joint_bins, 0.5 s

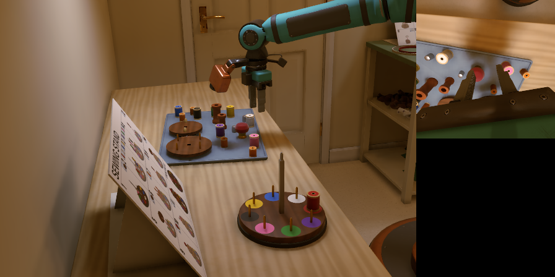R joints 54 4 100 1 77 -48, 433 -504 119, 0 1 -100, 9 100 1, 42. Camera 1229 633 601, -44 -81 -39, -87 50 -6

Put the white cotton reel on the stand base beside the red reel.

149 148 115 127 120 112 98
